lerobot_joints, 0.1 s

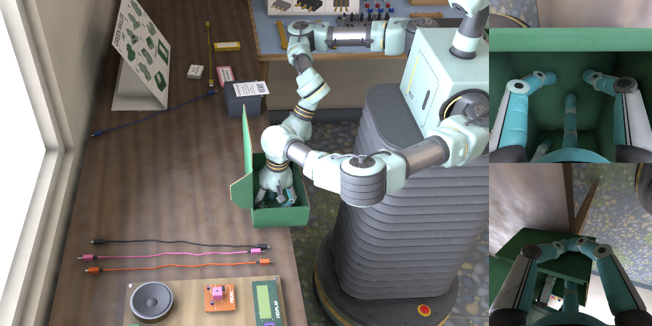R joints 79 25 -92 119 -149 90 103, 464 0 837, 32 27 -91, -83 54 -13, 4, tips 0 -9 145, 6 -2 144, -12 8 146. L joints 93 32 -108 96 -115 87 71, 511 159 818, 0 0 -100, 85 53 0, 42, tips 0 29 147, 23 -19 147, -24 -14 147. Torso joints 304. Base. Camera 692 1113 1892, -7 -72 -69, -100 7 3
{"right_j1.pos": 78.9, "right_j2.pos": 24.7, "right_j3.pos": -91.8, "right_j4.pos": 119.0, "right_j5.pos": -149.3, "right_j6.pos": 89.8, "right_j7.pos": 102.6, "right_grip.pos": 3, "right_thumb_x.pos": 0.0, "right_thumb_y.pos": -9.4, "right_thumb_z.pos": 145.0, "right_index_x.pos": 6.3, "right_index_y.pos": -2.3, "right_index_z.pos": 143.8, "right_middle_x.pos": -12.4, "right_middle_y.pos": 7.7, "right_middle_z.pos": 146.5, "left_j1.pos": 93.0, "left_j2.pos": 31.8, "left_j3.pos": -108.3, "left_j4.pos": 96.2, "left_j5.pos": -114.6, "left_j6.pos": 86.9, "left_j7.pos": 70.6, "left_grip.pos": 30, "left_thumb_x.pos": 0.0, "left_thumb_y.pos": 29.4, "left_thumb_z.pos": 147.2, "left_index_x.pos": 23.2, "left_index_y.pos": -19.2, "left_index_z.pos": 147.0, "left_middle_x.pos": -24.1, "left_middle_y.pos": -14.2, "left_middle_z.pos": 147.0, "t1.pos": 304.5, "forward.pos": 0.0, "left.pos": 0.0, "turn_left.pos": 0.0}

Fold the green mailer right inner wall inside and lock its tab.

{"right_j1.pos": 79.9, "right_j2.pos": 23.4, "right_j3.pos": -92.6, "right_j4.pos": 118.1, "right_j5.pos": -148.9, "right_j6.pos": 91.1, "right_j7.pos": 102.0, "right_grip.pos": 12, "right_thumb_x.pos": 0.0, "right_thumb_y.pos": 10.5, "right_thumb_z.pos": 132.6, "right_index_x.pos": -19.6, "right_index_y.pos": -10.9, "right_index_z.pos": 124.9, "right_middle_x.pos": 13.9, "right_middle_y.pos": -8.5, "right_middle_z.pos": 126.1, "left_j1.pos": 91.7, "left_j2.pos": 32.0, "left_j3.pos": -108.7, "left_j4.pos": 96.4, "left_j5.pos": -115.5, "left_j6.pos": 85.7, "left_j7.pos": 71.4, "left_grip.pos": 33, "left_thumb_x.pos": 0.0, "left_thumb_y.pos": 29.8, "left_thumb_z.pos": 147.0, "left_index_x.pos": 25.2, "left_index_y.pos": -18.7, "left_index_z.pos": 149.0, "left_middle_x.pos": -26.5, "left_middle_y.pos": -19.0, "left_middle_z.pos": 148.6, "t1.pos": 304.0, "forward.pos": 0.0, "left.pos": 0.0, "turn_left.pos": 0.0}
